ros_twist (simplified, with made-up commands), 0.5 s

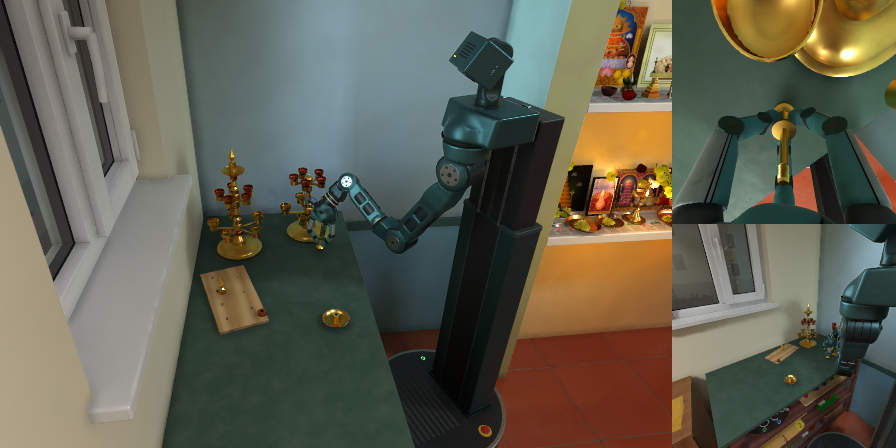R 307 -410 65, 10 -7 -99, -98 15 -11, 14, tips 0 -14 153, 13 7 153, -14 8 153. Base. Camera 947 925 1019, -40 -76 -51, -89 45 3

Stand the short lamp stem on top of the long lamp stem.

twist: {linear: {x: -0.035, y: 0.063, z: 0.136}, angular: {x: 0.00, y: 0.00, z: 0.00}}
gripper: {position: 0.000}
thumb: {thumb_x: 0.000, thumb_y: 0.008, thumb_z: -0.004}
index: {index_x: -0.008, index_y: -0.005, index_z: -0.007}
middle: {middle_x: 0.010, middle_y: -0.004, middle_z: -0.007}
cmd_vel: {linear: {x: 0.000, y: 0.000}, angular: {z: 0.000}}
